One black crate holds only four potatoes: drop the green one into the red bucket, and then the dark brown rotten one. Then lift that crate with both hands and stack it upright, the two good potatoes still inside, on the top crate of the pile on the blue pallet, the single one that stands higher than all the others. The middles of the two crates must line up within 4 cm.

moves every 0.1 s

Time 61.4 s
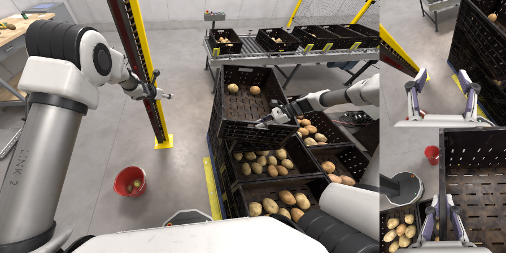C553 R593642364436577508512499599013e621543305 L466623403538564567587500451070e447529313

R529500504501494499500
R523500504501495499500
R517500503501496498500
R512500502501497498500
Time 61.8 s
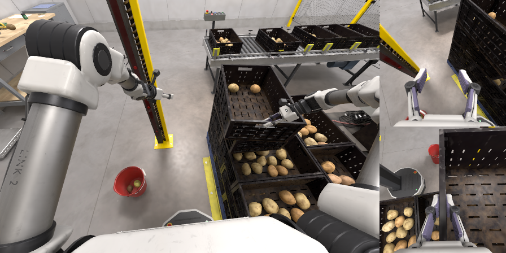C553 R602642365435576504505499600013e621548306 L466623403538564567587500451070e447529313

R507500501500498498500
hold
hold
hold
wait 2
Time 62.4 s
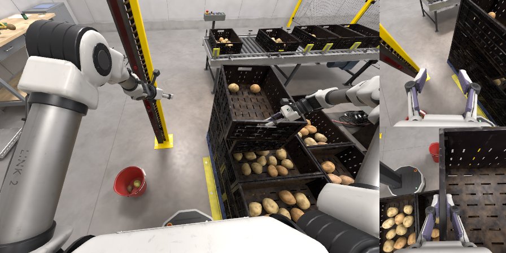C553 R605642366436577503504499600013e621549307 L466623403538564567587500451070e447529314

L499500498
hold
hold
L499500499
R504500500500498499500
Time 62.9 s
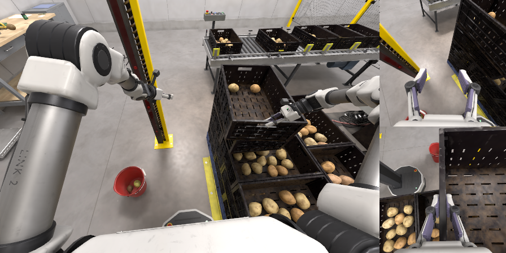C553 R605642366436577503504499600013e621549307 L465623403538564567587500451070e447529314

R509501501500496499500
R514501501501495499500
R515501501501494498500
R515501501501494498500
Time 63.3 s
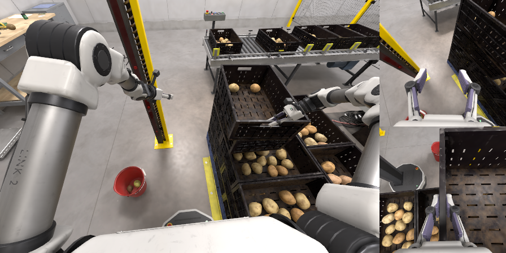C553 R610642367436577500499499600013e621551308 L465623403538564567587500451070e447529313

R515502502500493499500
R516502502500493499500
R517502503501493498500
R516502502501494498500
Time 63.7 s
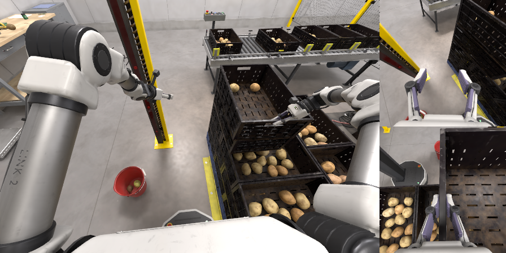C553 R616642368436577497493499600013e620557311 L465623403538564567587500451070e447529314

R515502502500494498500
R512501502500495498500
R509501501501495499500
R505501500501496499500
